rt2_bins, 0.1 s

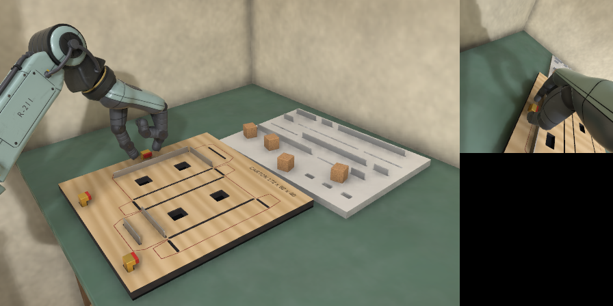R 592 144 42, 0 0 -100, 98 -20 0, 17, tips 19 32 148, 20 82 150, 9 54 82, -13 50 73. Base. Camera 176 -535 447, 61 63 -48, 70 -72 -5

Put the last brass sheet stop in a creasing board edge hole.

0 137 124 136 128 128 124 211 128 127 128 128 127 128 128 128 128 128 128 129 128 128 128
